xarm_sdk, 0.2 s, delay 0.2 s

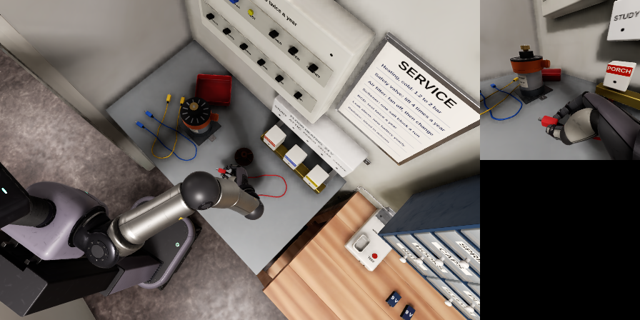R 430 -263 60, -12 75 -65, 99 16 0, 3, tips 13 28 105, 13 50 106, 6 38 54, -8 36 48. Base. Camera 232 -443 1154, 23 14 -96, 53 -85 1
arm.set_servo_cartesian([430.1, -262.5, 60.2, 179.8, -49.8, 99.4])
arm.set_gripper_position(37)
arm.move_thumb(13.1, 27.6, 104.6)
arm.move_index(13.1, 49.6, 105.8)
arm.move_middle(5.8, 37.8, 53.6)
arm.move_ring(-8.4, 36.0, 47.7)
base.move(0.0, 0.0, 0.0)

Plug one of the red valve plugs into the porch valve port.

arm.set_servo_cartesian([439.4, -269.9, 67.8, 179.9, -49.9, 78.0])
arm.set_gripper_position(0)
arm.move_thumb(14.2, 35.9, 101.6)
arm.move_index(14.9, 41.1, 102.8)
arm.move_middle(5.7, 37.2, 53.8)
arm.move_ring(-8.3, 35.5, 48.1)
base.move(-0.1, 0.0, 0.0)
